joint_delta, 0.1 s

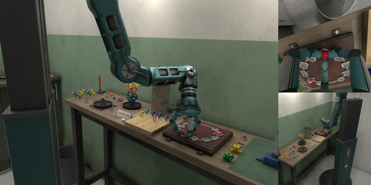R joints -4 11 79 -38 -105 -72, 419 -45 879, 0 0 -100, 33 94 0, 19, tips 0 -18 136, 15 9 136, -15 9 136. Torso joints 836. Base. Camera -3 -682 1254, 31 91 -27, 95 -32 3

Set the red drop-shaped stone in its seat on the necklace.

R500500494501505504485t500502499i499498499m501499499 B500500500
